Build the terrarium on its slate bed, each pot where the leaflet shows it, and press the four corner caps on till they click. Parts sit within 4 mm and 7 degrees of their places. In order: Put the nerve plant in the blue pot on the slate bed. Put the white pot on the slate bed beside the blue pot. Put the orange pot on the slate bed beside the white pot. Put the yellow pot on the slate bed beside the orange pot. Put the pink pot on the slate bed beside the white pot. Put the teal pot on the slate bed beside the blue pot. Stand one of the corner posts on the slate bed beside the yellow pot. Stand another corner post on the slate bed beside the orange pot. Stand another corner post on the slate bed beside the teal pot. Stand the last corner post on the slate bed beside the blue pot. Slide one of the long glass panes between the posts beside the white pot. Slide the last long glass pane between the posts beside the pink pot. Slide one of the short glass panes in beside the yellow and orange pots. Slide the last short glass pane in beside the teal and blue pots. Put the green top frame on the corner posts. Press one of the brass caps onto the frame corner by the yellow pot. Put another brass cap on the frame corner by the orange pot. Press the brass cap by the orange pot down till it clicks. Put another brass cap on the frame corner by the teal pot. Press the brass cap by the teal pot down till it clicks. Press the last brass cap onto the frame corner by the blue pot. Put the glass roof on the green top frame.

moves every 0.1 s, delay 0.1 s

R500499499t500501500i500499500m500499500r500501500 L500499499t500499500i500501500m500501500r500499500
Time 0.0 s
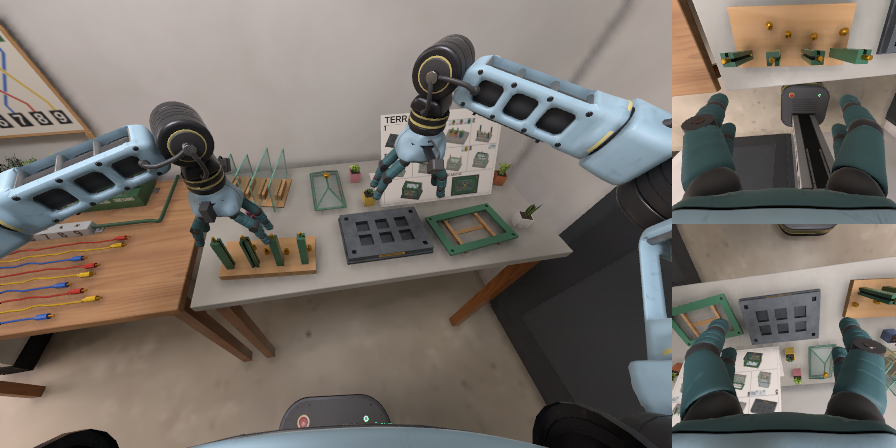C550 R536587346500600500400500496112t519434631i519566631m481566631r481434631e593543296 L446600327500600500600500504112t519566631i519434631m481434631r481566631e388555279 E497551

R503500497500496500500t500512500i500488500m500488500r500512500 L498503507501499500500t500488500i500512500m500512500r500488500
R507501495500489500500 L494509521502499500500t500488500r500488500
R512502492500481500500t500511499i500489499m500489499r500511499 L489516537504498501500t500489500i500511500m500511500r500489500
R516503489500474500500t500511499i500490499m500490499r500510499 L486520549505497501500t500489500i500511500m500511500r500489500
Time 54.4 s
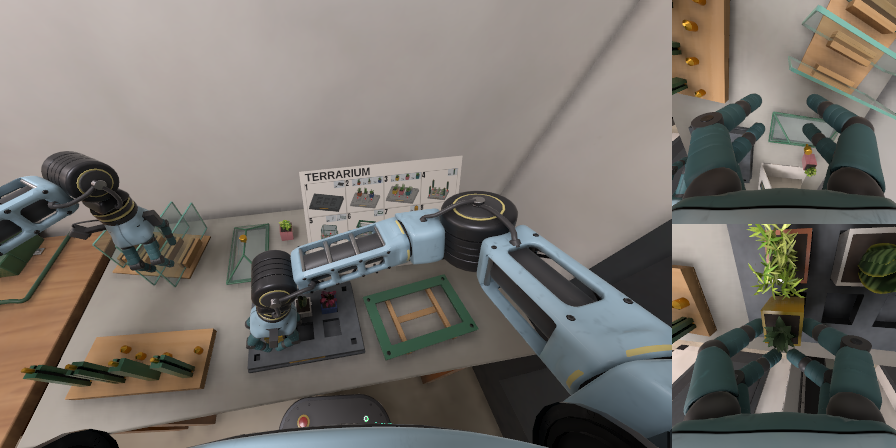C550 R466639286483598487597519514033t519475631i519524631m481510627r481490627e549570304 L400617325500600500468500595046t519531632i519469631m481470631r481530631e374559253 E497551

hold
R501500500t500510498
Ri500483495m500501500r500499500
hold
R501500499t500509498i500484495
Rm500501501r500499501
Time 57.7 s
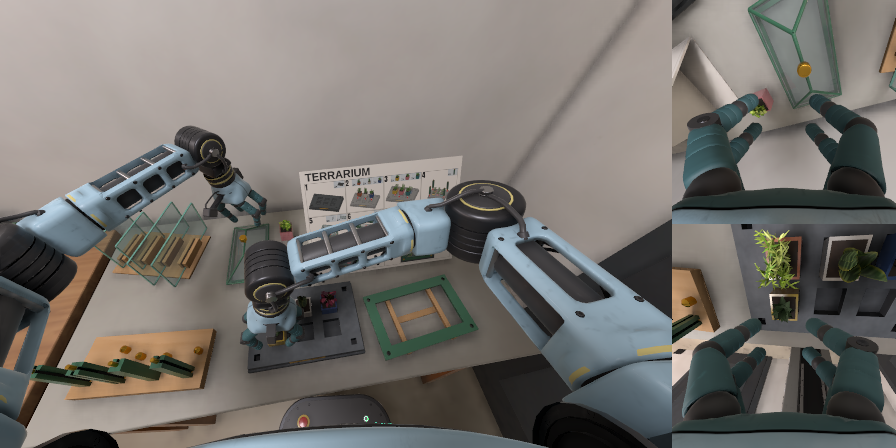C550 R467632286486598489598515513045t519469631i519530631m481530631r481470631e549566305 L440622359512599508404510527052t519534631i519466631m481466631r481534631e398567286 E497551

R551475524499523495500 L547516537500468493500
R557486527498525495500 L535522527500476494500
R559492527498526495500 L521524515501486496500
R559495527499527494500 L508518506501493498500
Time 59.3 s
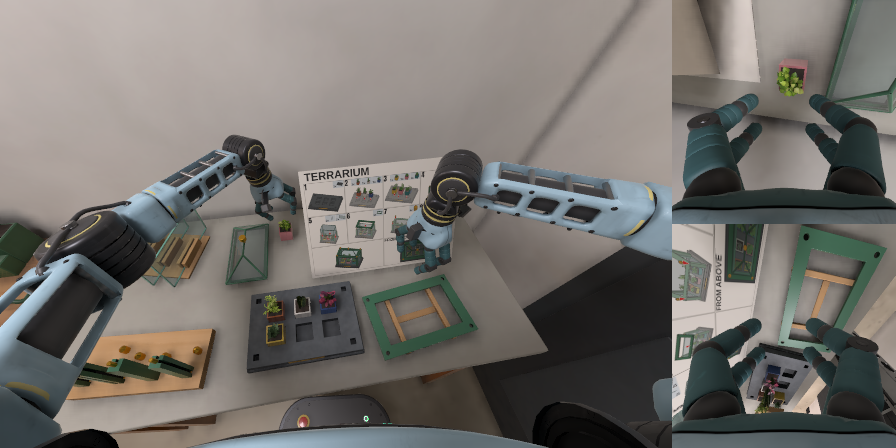C550 R546617325497600499542500409045t519469631i519530631m481531631r481469631e609554283 L458633373517598513403519484052t519534631i519466631m481466631r481534631e418572296 E497551

R537498516501517497500
R521498510501510498500
R510499505
R503499501501502499500
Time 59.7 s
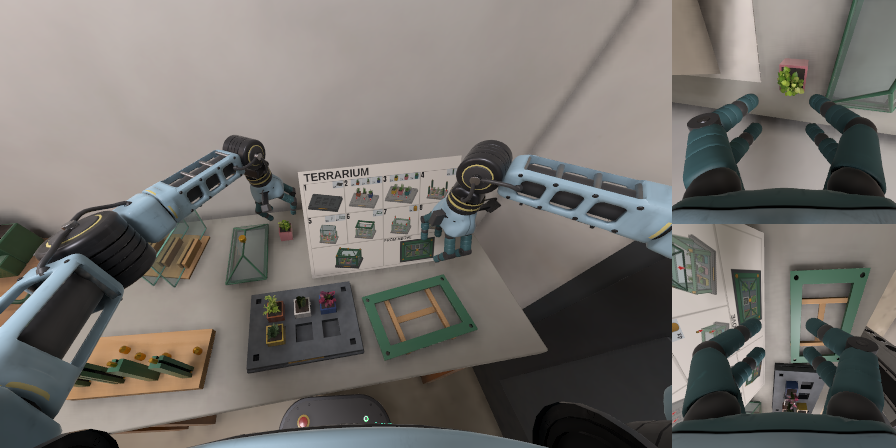C550 R558617331499600500525500403045t519469631i519530631m481531631r481469631e613553278 L458633374517598513403519484052t519534631i519466631m481466631r481534631e418572296 E497551

hold
R500499499
hold
hold
R500500499
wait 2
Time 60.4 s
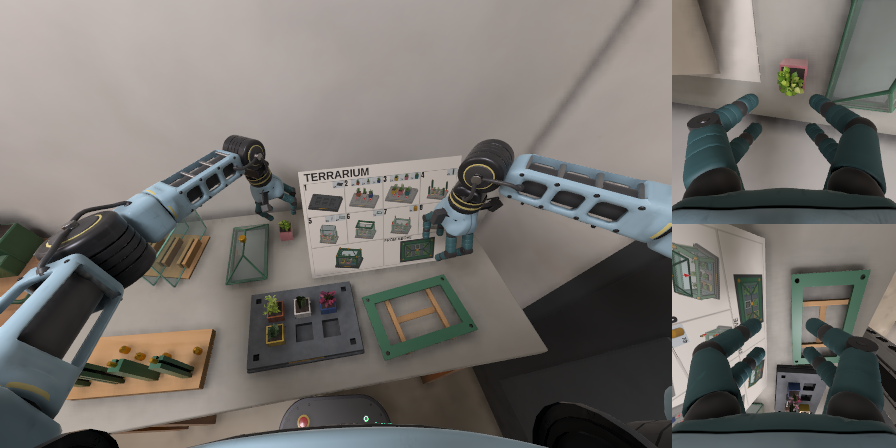C550 R559617331500600501523501403045t519469631i519530631m481531631r481469631e613553277 L458633373517598513403519484052t519534631i519466631m481466631r481534631e418572296 E497551

hold
hold
R498499499
L499499498
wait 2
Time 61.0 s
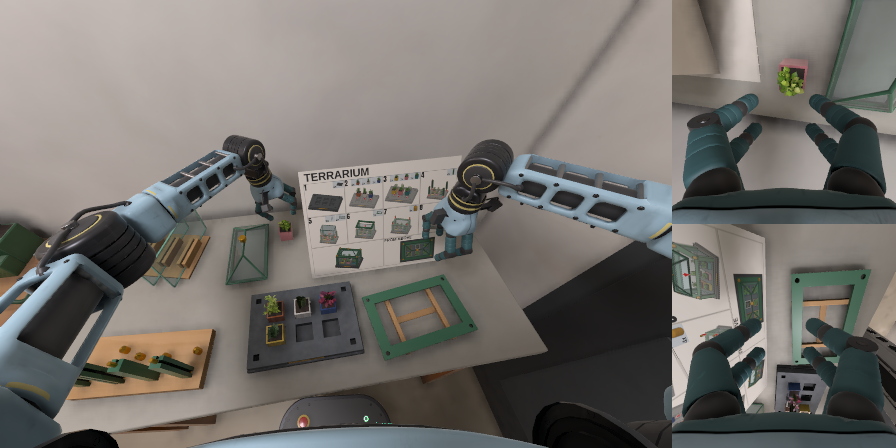C550 R559617331500600501523501403045t519469631i519530631m481531631r481469631e613553278 L458633373517598513403519484052t519534631i519466631m481466631r481534631e418572296 E497551

hold
L500512498500501500500
L500524497500502501500
L500535497
L499537498
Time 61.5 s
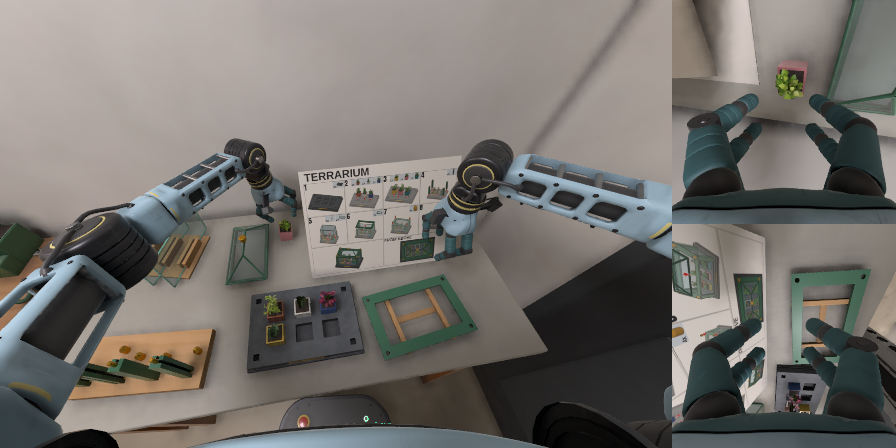C550 R559617332500600501523501403045t519469631i519530631m481531631r481469631e613553278 L458636373517598513403519485052t519534631i519466631m481466631r481534631e419573296 E497551

L499531498501500500500
L499522498
R499499498 L499512498
L499505498
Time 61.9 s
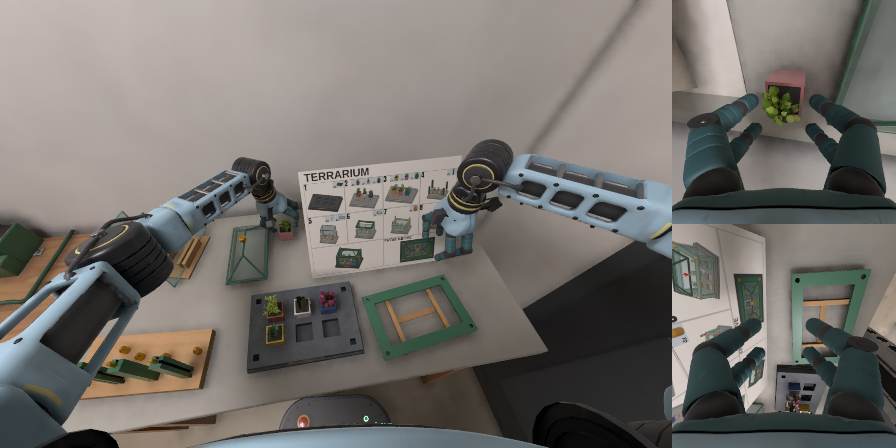C550 R559617331500600501523501403045t519469631i519530631m481531631r481469631e613553278 L458648373517598513403519485052t519534631i519466631m481466631r481534631e422577295 E497551

hold
hold
hold
Lt500488500i500512500m500512500r500488500
hold
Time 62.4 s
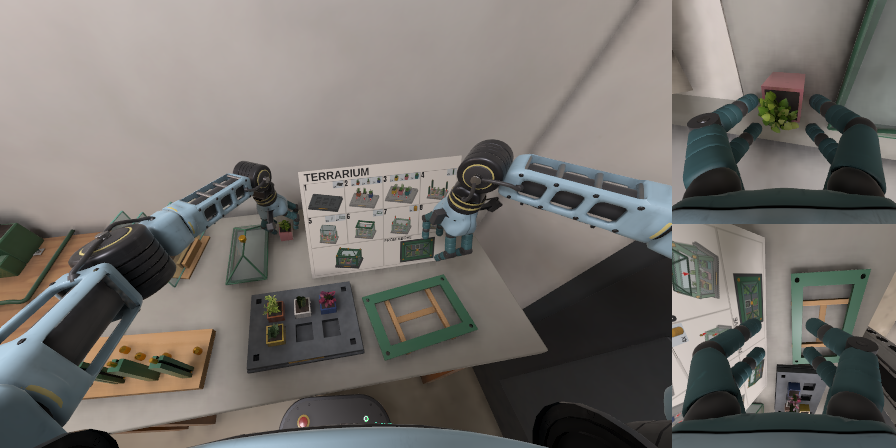C550 R558617331500600501523501403045t519469631i519530631m481531631r481469631e613553278 L458649373517598513403519485052t519534631i519466631m481466631r481534631e423578295 E497551

Lt500496499i500506499m500506499r500494499
Lt500488496i500520494m500520494r500481494
Lt500481493i500530488m500528489r500473489
Lt500477491i500534485m500529486r500471487
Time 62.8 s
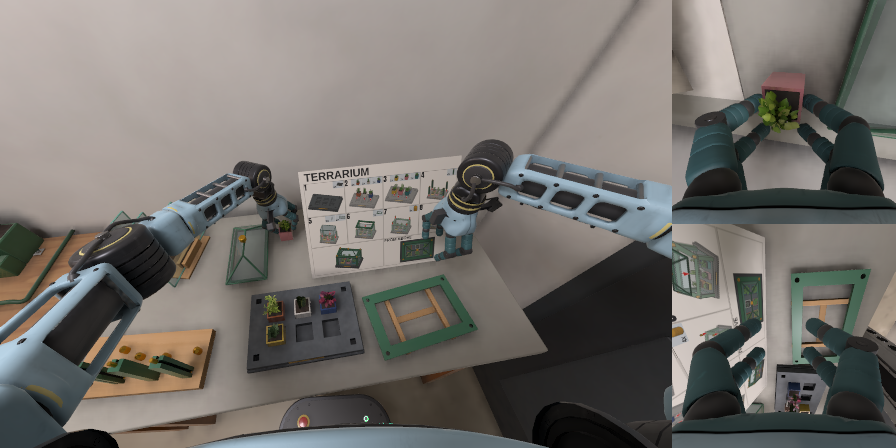C550 R558617331500600501523501403045t519469631i519530631m481531631r481469631e613553278 L458649373517598513403519485035t519525631i519475631m481479630r481521630e423578295 E497551

Lt500479492i500530487m500515492r500485493
L500497499t500483494i500526490m500504498r500495498
L499490497500501500500t500487496i500522492m500501500r500499500
L499479494500504501500t500488497i500519494m500498501r500501501
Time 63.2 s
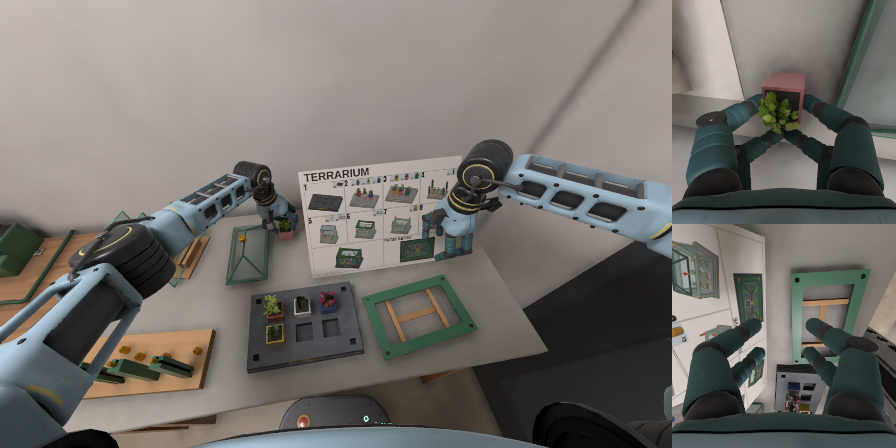C550 R558617331500600501523501403045t519469631i519530631m481531631r481469631e613553278 L458649373517598513403519485032t519524630i519475631m481495625r481506624e423578295 E497551

L498472487501511502500t500490497i500517494m500497501r500503501
L499469477501520504500i500515495m500497501r500504501
L498471469502528506500t500491498i500514496m500497502r500504502
L497474465501532507500
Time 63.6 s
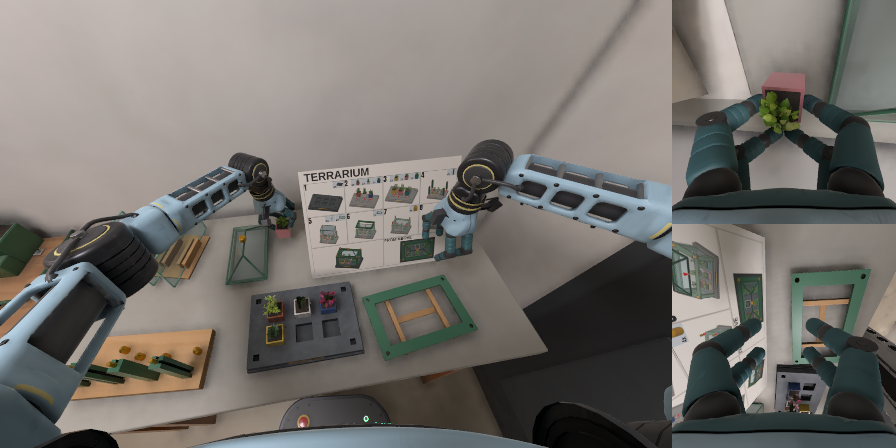C550 R558617331500600501523501403045t519469631i519530631m481531631r481469631e613553277 L458641369516598513401516496033t519525630i519475631m481491626r481509626e416575294 E497551

L497478464501533507500t500489497i500516495m500500499r500499500
L498481464500533507500
L498483465500534507500
L498484465499534506500t500490498m500500501r500500499
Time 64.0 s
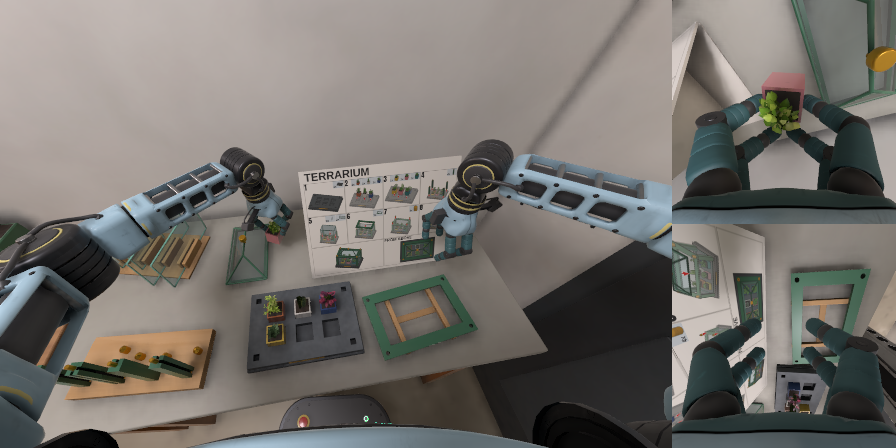C550 R559617331500600501523501403045t519469631i519530631m481531631r481469631e613553278 L457634359512599511405508530033t519525630i519475631m481490627r481510627e406572290 E497551

L499484465499534506500
L500484465498534506500t500489497i500517495m500501500r500499500
L501484465498534506500
L502484465498534505500i500516495m500500499r500500501
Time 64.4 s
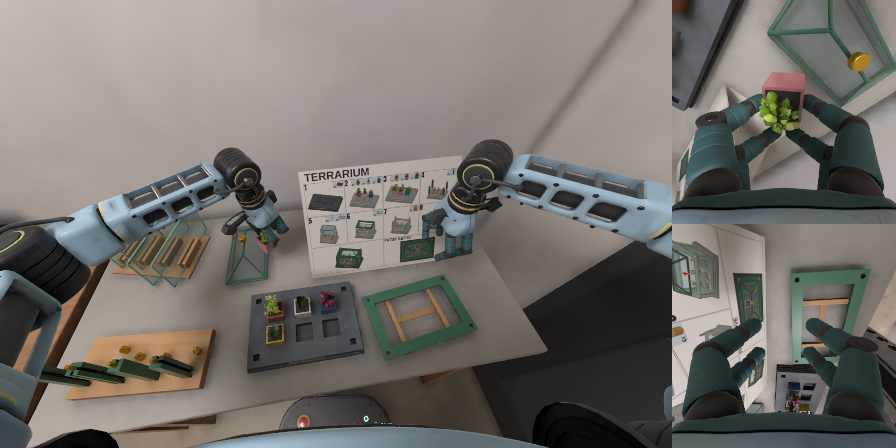C550 R559617331500600501523501403045t519469631i519530631m481531631r481469631e613553278 L456628348508599507424501565033t519525631i519475631m481490627r481510626e399569287 E497551

L503484466498534505500t500490498m500499501r500502501
L504484466497534505500t500491498i500515496m500498501
L506484467497534505500
L507484467496534504500t500491498i500513497m500498501r500502501
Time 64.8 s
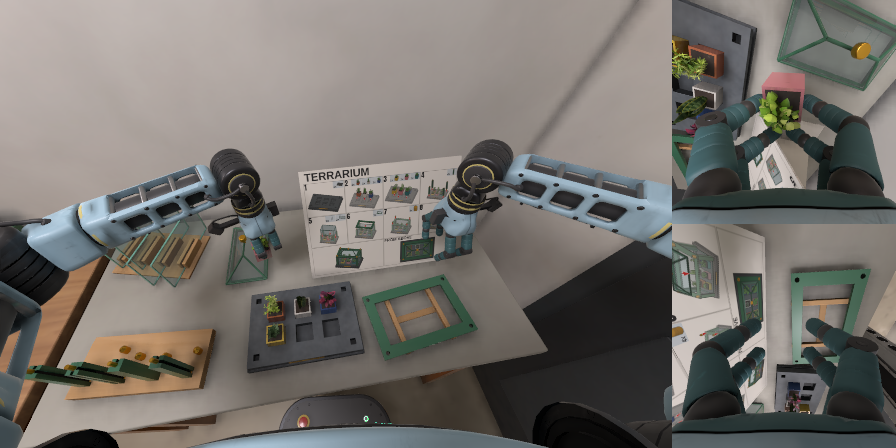C550 R559617331500600501523501403045t519469631i519530631m481531631r481469631e613553278 L457622334503600503460498592033t519525631i519475631m481490627r481510627e396566285 E497551

L508485467496534504500e498490501
L510485468496534503500i500513496
L511484468495534503500t500492498m500499500r500501500
L513484469495534503500m500498500r500502500
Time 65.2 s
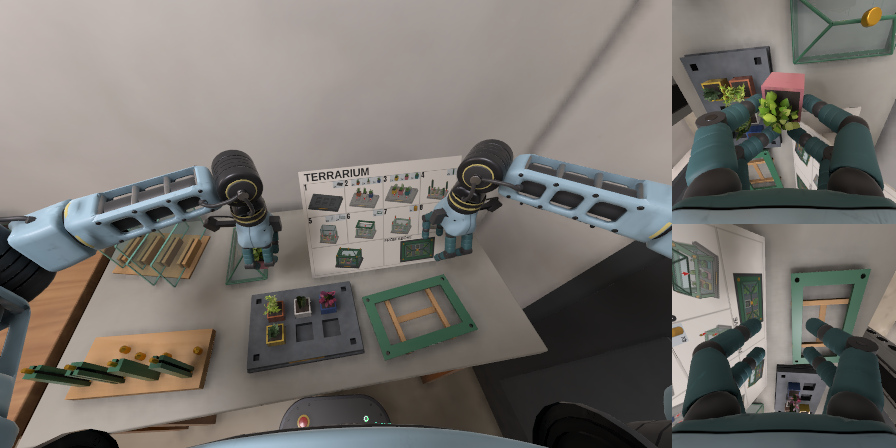C550 R559617331500600501523501403045t519469631i519530631m481531631r481469631e613553278 L460617323498600500500500600034t519524631i519475631m481489628r481512628e395563285 E497551

L514484469495534503500t500493498i500512497
L515484469495534503500t500492498i500513496m500499500r500501500
L516484470494533502500t500490497i500516495m500503499r500497499
L518485470493533502500t500489497i500517495m500505499r500495499
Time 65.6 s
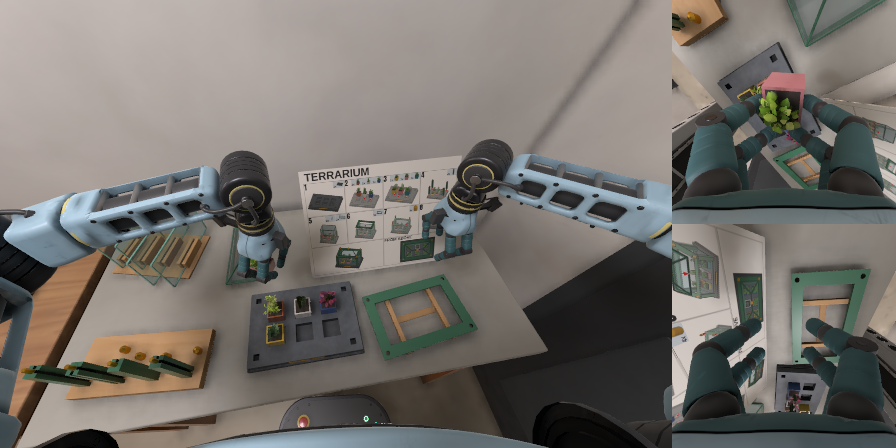C550 R559617331500600501523501403045t519469631i519530631m481531631r481469631e613553278 L464612314494600497535505593034t519525631i519475631m481487628r481513628e397561287 E497551

L519485471493533501500t500486496i500520494m500507498r500493498e517491513
L519487471493534501500e519483514
L519490470493533501500t500488497i500518495m500502500r500498500e518485513
L519495470493533500500t500489498i500516496m500498501r500502501e521483513
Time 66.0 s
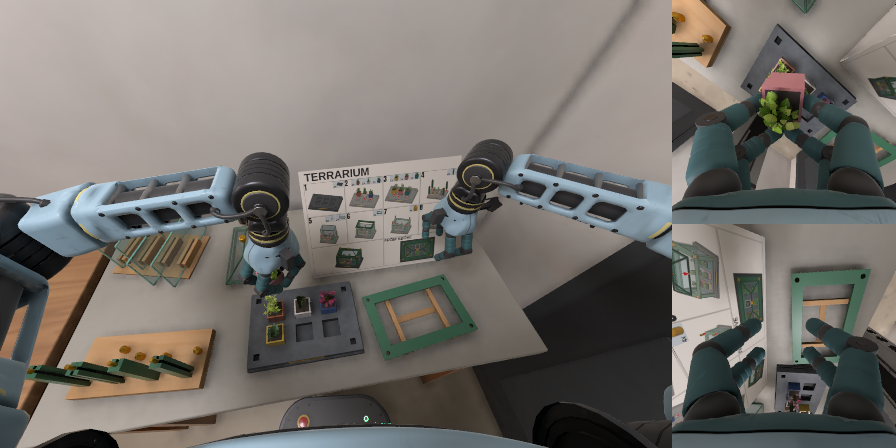C550 R559617331500600501523501403045t519469631i519530631m481531631r481469631e613553278 L471606303489599492572513568033t519524631i519475631m481493626r481508626e402558291 E497551

Re499498502 L519503470492533500500t500491498i500514497m500495502r500505502e522489512
L519516471492532500500t500493498i500512497m500494502r500506502e524500512
Re500497503 L516531475493527499500t500494499i500510498m500493502r500507502e521513508
L511548482495520499500t500495499i500508498m500493502r500507502
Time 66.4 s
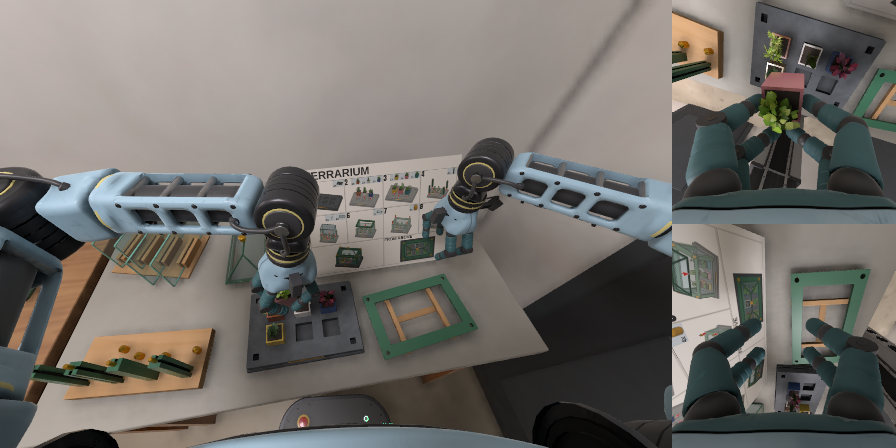C550 R558616332500600501523501403045t519469631i519530631m481531631r481469631e613553278 L477606293484598489593519533034t519524631i519474631m481489628r481511628e410553296 E497551

L505558489497511499500i500509498m500496501r500504501
L501564495t500492498i500511497m500501500r500499500
L500558498500501499500t500491498i500514497m500504499r500496499
L499546499t500490497i500515496m500505498r500495498
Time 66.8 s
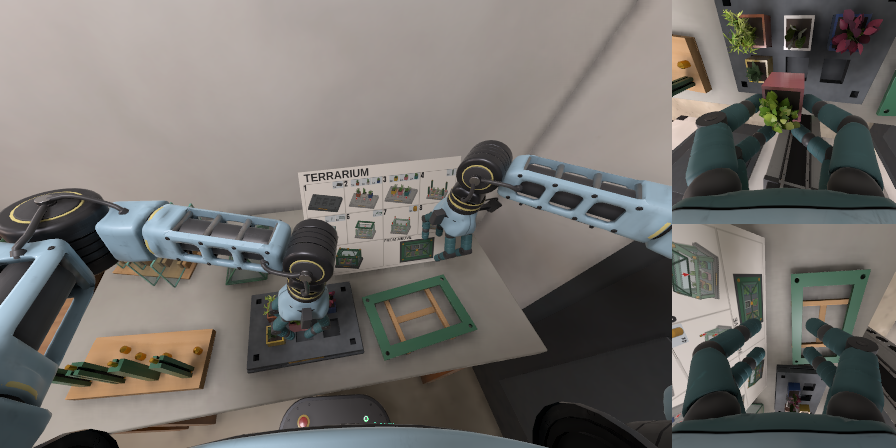C550 R558617332500600501523501403045t519469631i519530631m481531631r481469631e613553278 L480626288482597486597520514034t519525631i519474631m481484629r481516629e414563297 E497551

L499531499
L499516499t500492498i500513497m500501500r500499500
L499506499i500512497m500498501r500502501
Lt500493498
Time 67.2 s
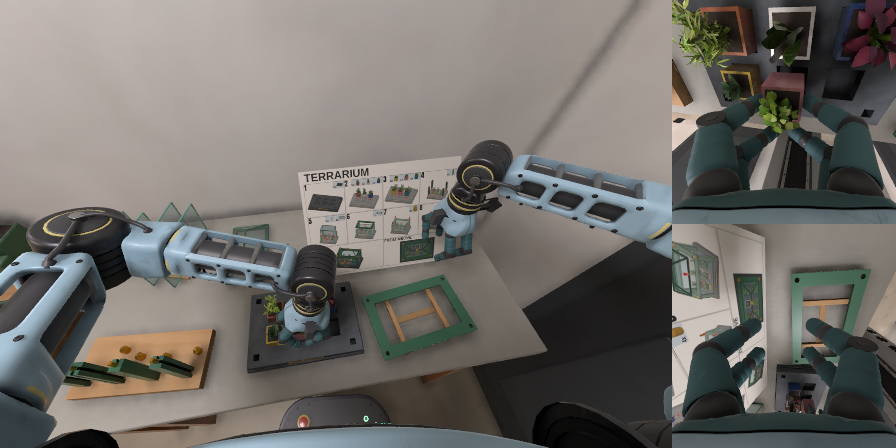C550 R558617331500600501523501403045t519469631i519530631m481531631r481469631e613553278 L480639288482597486597520514033t519524631i519475631m481488628r481512628e415569296 E497551

L499501499t500493499i500511498m500497501r500503501
Lt500494499
Li500510497
hold
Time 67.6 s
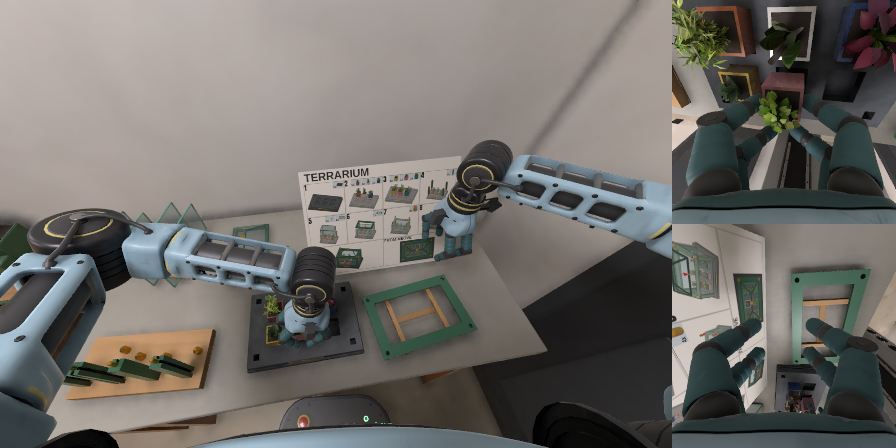C550 R558617332500600501523501403045t519469631i519530631m481531631r481469631e613553278 L480640288483598487597519514034t519524631i519474631m481486629r481514629e415570296 E497551

Lm500499500r500501500
Li500509498
Li500510498
Lt500492498i500511497m500501499r500499499
L500502499500500499500i500512497r500498499
L500505500500500496500
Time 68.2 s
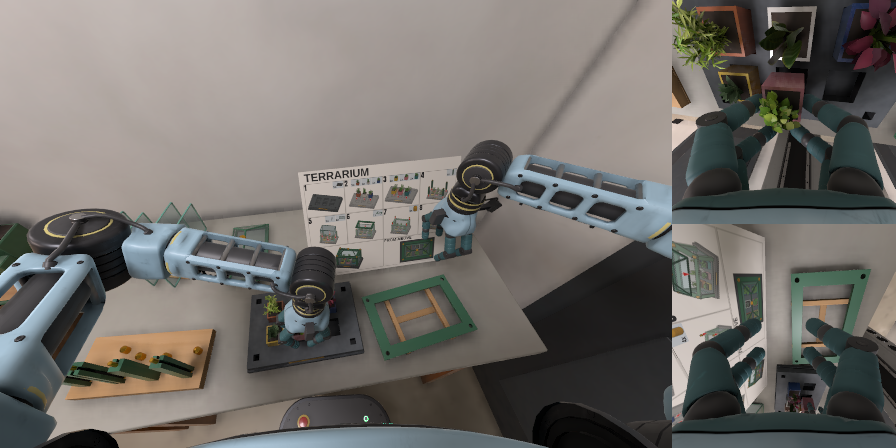C550 R558617332500600501523501403045t519469631i519530631m481531631r481469631e613553278 L480640288483598487597519514034t519525631i519475631m481485629r481515629e415570296 E497551

L499509500500500495500t500492498m500502500
L499513500i500513497r500498500
L499514499
L499513499r500499500
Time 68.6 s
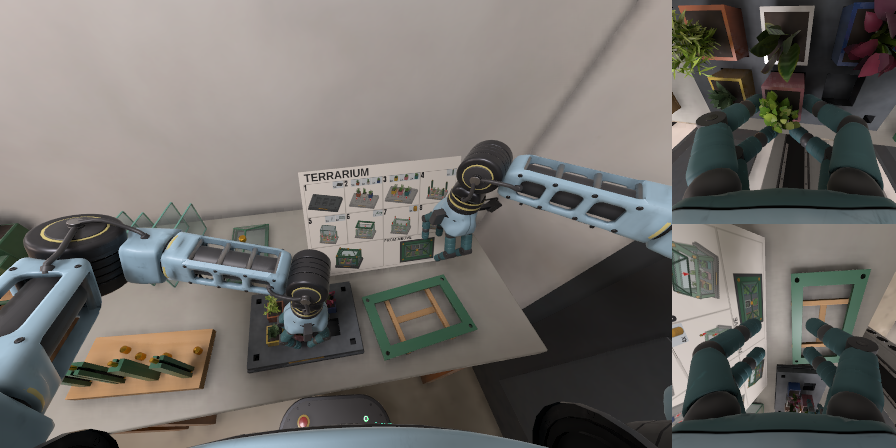C550 R558617332500600501523501403045t519469631i519530631m481531631r481469631e613553278 L481643288487598486598515514034t519524631i519475631m481487628r481514628e413571295 E497551

L499509499i500512497m500499500r500501500
L499505499t500493498i500511497m500498500r500502500
Li500510498m500497501r500503501
Lt500494499
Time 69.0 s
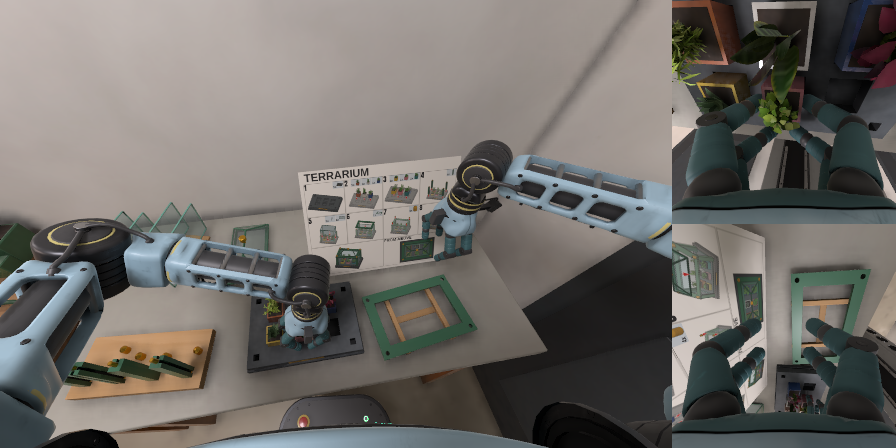C550 R558617332500600501523501403045t519469631i519530631m481531631r481469631e613553278 L481647288487598487598515514034t519524631i519474631m481486628r481514628e414573294 E497551

Lt500492498i500513497m500501500r500499500
Li500514496m500503499r500497499
Lt500496499i500507498m500502499r500499499
Lt500501500i500499500m500499500r500501500
Lt500502500i500498500m500496501r500504501
Lt500504500i500496500m500494501r500506501
Lt500507500i500494500m500488501r500512501
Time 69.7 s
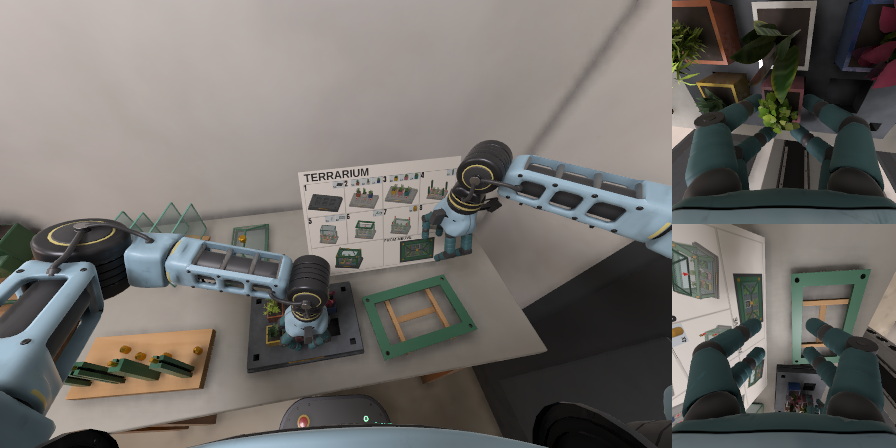C550 R558617332500600501523501403045t519469631i519530631m481531631r481469631e613553278 L481647288487598487598515514038t519526631i519472631m481484629r481516629e414573294 E497551

Lt500505500i500495500m500488502r500512502
Lt500502500i500499500m500490502r500510502
Lm500494501r500506501
L500492499
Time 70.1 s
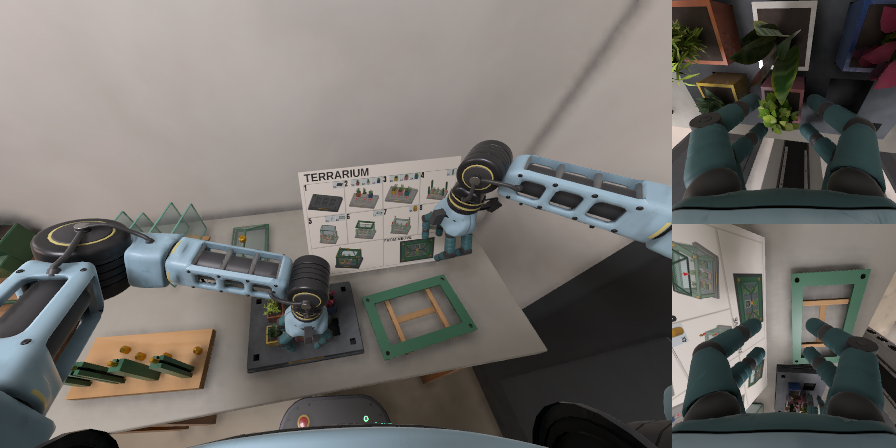C550 R558617332500600501523501403045t519469631i519530631m481531631r481469631e613553278 L480647288487598487598515514047t519531631i519468631m481473631r481527631e414573294 E497551

L500480499m500498500
L499467499
L499459499
L492454501500498500500
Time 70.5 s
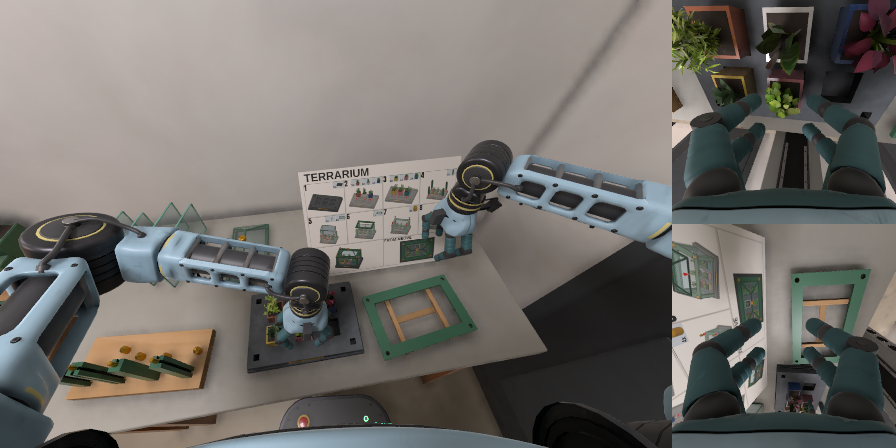C550 R558617332500600501523501403045t519469631i519530631m481531631r481469631e613553278 L481641288487598487598514514046t519531631i519469631m481470631r481530631e413570294 E497551

L480452504501494500500
L464456509502488501500
L449465512503483501500
L440475515503480501500
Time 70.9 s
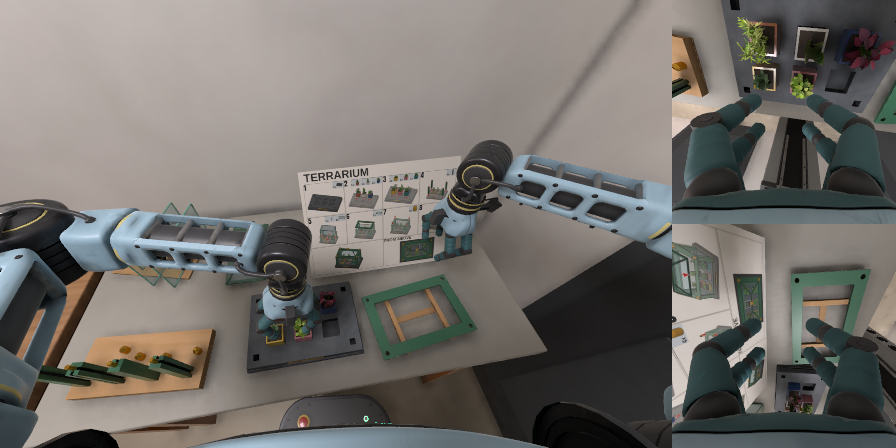C550 R558617332500600501523501403045t519469631i519530631m481531631r481469631e613553278 L473623291489599488596514523046t519531631i519469631m481470631r481530631e405562293 E497551

L435483516504479501500
L434488516504478502500
L434491516504478502500
L434491517503478502500
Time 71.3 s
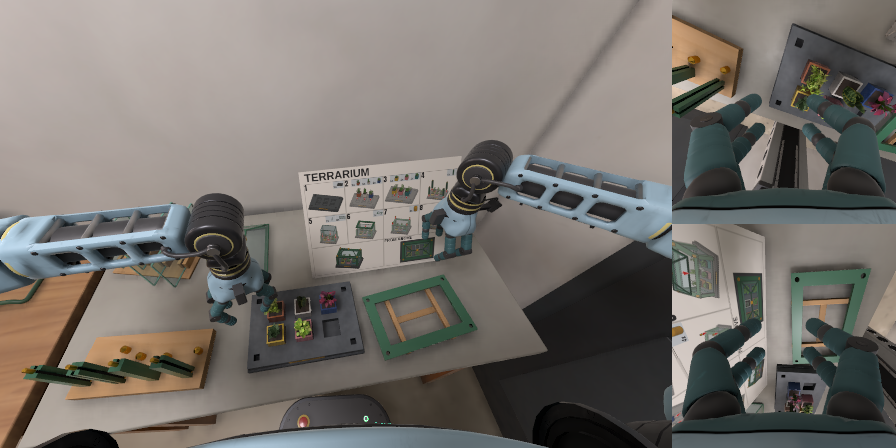C550 R559617332500600501523501403045t519469631i519530631m481531631r481469631e613553278 L452617297491599490587512547046t519531631i519469631m481470631r481530631e387557278 E497551

L434491517503478501500
L434491517504478501500
L433491517504478501500
L433491517504478501500
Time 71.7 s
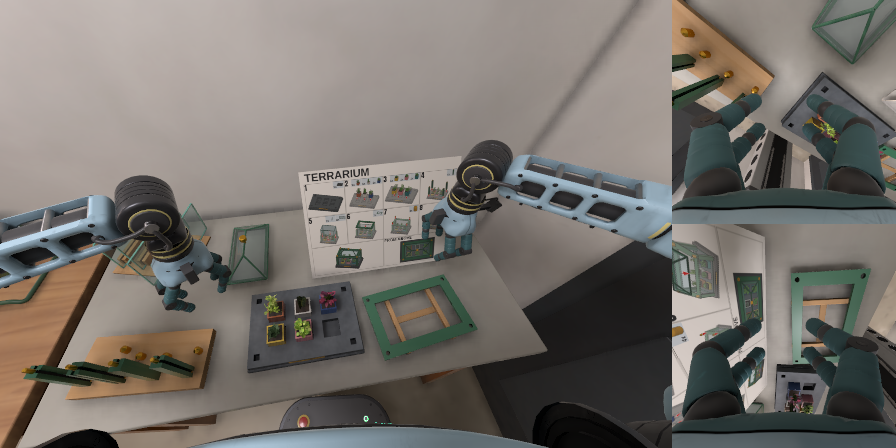C550 R559617332500600501523501403045t519469631i519530631m481531631r481469631e613553278 L429614303494599492572510569046t519531631i519469631m481470631r481530631e375555260 E497551

L434491517503478501500
L434492516503477501500
L434491517503477500500
L433491516503477500500
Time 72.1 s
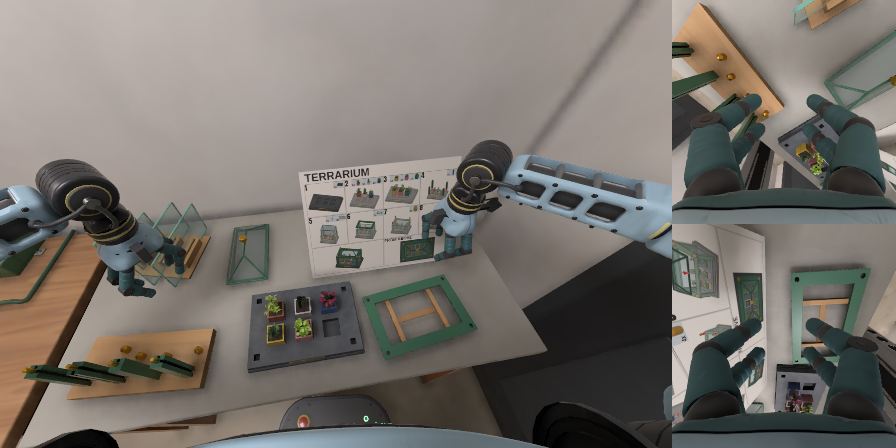C550 R559617332500600501523501403045t519469631i519530631m481531631r481469631e613553278 L406611310496600494551507586046t519531631i519469631m481470631r481530631e372553247 E497551

L433491517504478500500
L434492516503478500500
L434491516503478500500
L434491517503478500500
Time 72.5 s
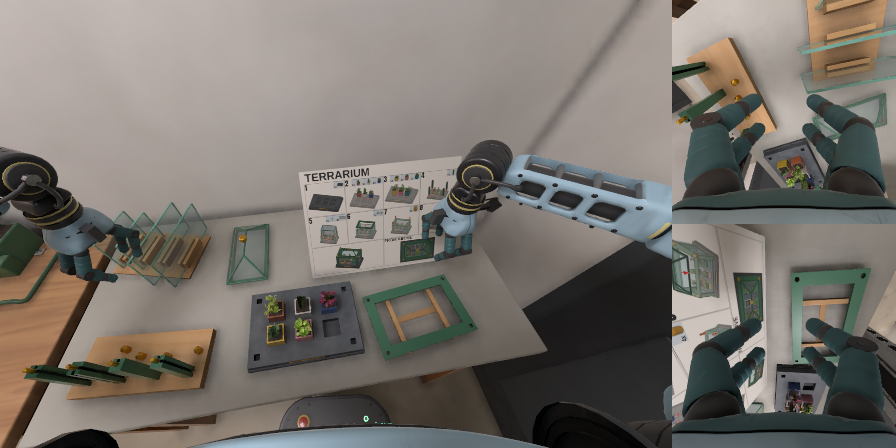C550 R559617332500600501523501403045t519469631i519530631m481531631r481469631e613553278 L386609315498600496529504596046t519531631i519469631m481470631r481530631e371553242 E497551

L434491517503478500500
L440492515503479500500
L450493512502482501500
L465495508502488501500
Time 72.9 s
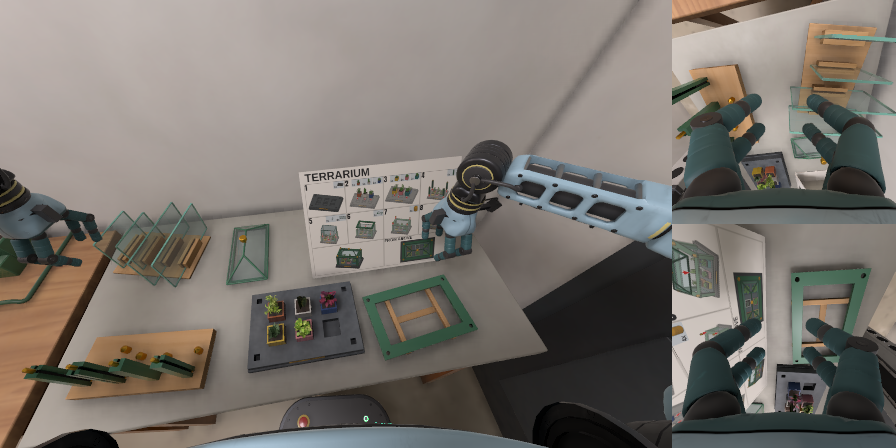C550 R559617332500600501523501403045t519469631i519530631m481531631r481469631e614553278 L362606322501600499501501600046t519531631i519469631m481470631r481530631e372553246 E497551

R501500499
L493498501
L499499499500499501500
L500499499500499501500
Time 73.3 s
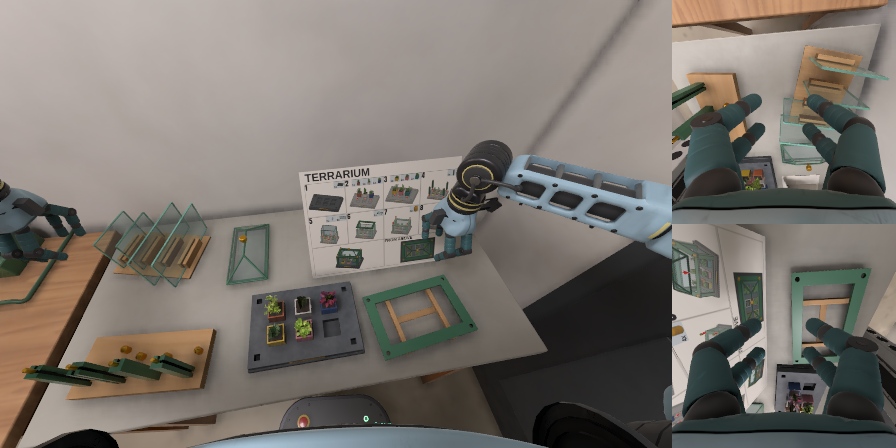C550 R559617332500600501523501403045t519469631i519530631m481531631r481469631e614553278 L355605324501600500493500600046t519531631i519469631m481470631r481530631e372553249 E497551

hold
hold
B501496500
B506486500
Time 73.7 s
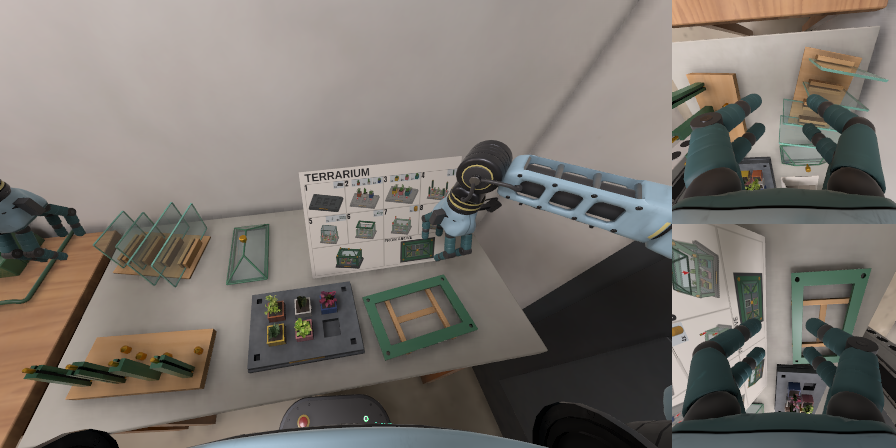C550 R559617332500600501523501403045t519469631i519530631m481531631r481469631e613553278 L355605324500600500492500600046t519531631i519469631m481470631r481530631e372553249 E497551

B512471500
B517458500
B519451500
B519451500
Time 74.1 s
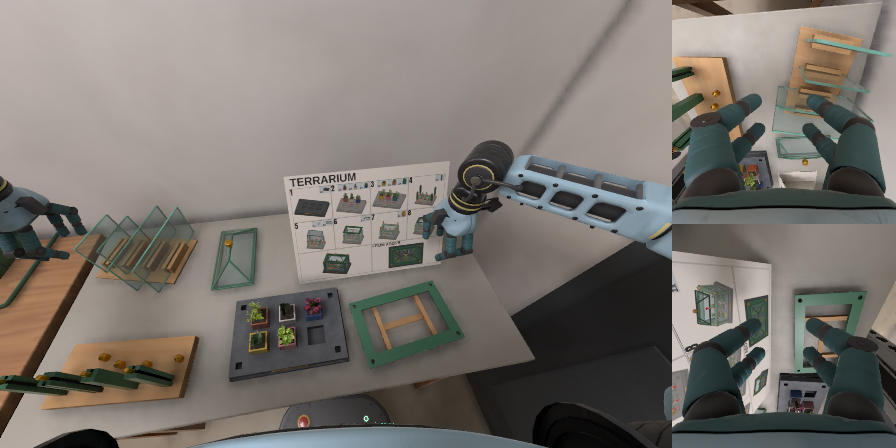C550 R560617332500600501523501403045t519469631i519530631m481531631r481469631e613554277 L356605325500600500492500600046t519531631i519469631m481470631r481530631e371553249 E497551

B517456500
B513467500
B507482500
hold
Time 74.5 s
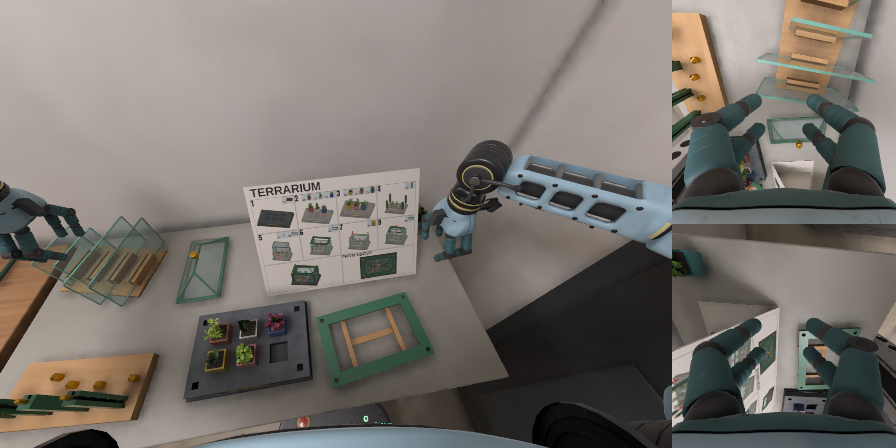C550 R558618331499600500523501403045t519469631i519530631m481531631r481469631e610553277 L354604323499600500492500600046t519531631i519469631m481470631r481530631e369553247 E497551

hold
hold
hold
hold
